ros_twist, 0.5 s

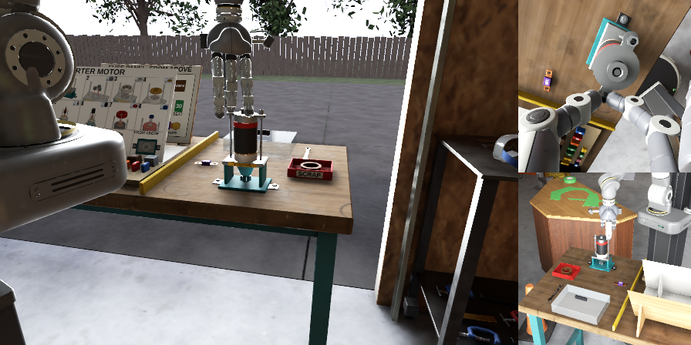R 494 -26 207, 0 0 -100, -75 -67 0, 5, tips 0 -16 175, 30 108 171, 0 12 177, -30 94 176. Base. Camera -167 -529 329, 79 50 -34, 54 -84 1

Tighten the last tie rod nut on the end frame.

twist: {linear: {x: 0.000, y: 0.002, z: 0.006}, angular: {x: 0.01, y: 0.00, z: -1.01}}
gripper: {position: 0.005}
thumb: {thumb_x: 0.000, thumb_y: -0.017, thumb_z: 0.006}
index: {index_x: 0.000, index_y: 0.000, index_z: 0.000}
middle: {middle_x: 0.000, middle_y: 0.023, middle_z: 0.009}
ring: {ring_x: 0.000, ring_y: 0.000, ring_z: 0.000}
cmd_vel: {linear: {x: 0.000, y: 0.000}, angular: {z: 0.000}}
